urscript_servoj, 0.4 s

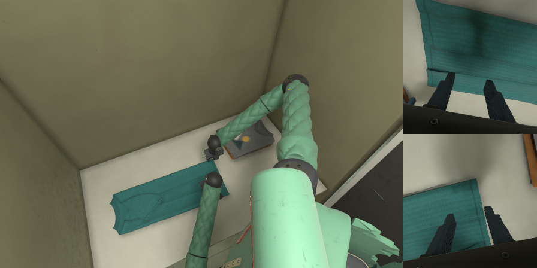R joints 76 79 -122 115 -127 50 94, 507 -546 105, 10 -9 -99, -66 -75 0, 46. L joints 18 -5 -71 99 2 -88 33, 449 -369 128, 31 -26 -91, 65 76 1, 46. Torso joints 930. Base. Camera 154 183 1404, 31 -53 -79, -88 -48 -2
servoj([1.3181, 1.3806, -2.1273, 1.9993, -2.2141, 0.8805, 1.6357]) # right
rq_move(148) # right
servoj([0.3179, -0.0908, -1.2388, 1.7206, 0.0427, -1.5434, 0.5694]) # left
rq_move(148) # left
set_torso([0.930])
set_base([0.000, 0.000, 0.0000])

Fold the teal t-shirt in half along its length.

servoj([1.3183, 1.3790, -2.1269, 1.9998, -2.2145, 0.8821, 1.6377]) # right
servoj([0.3805, -0.1142, -1.3994, 1.6795, 0.0743, -1.5288, 0.7410]) # left
set_base([0.000, 0.000, 0.0001])
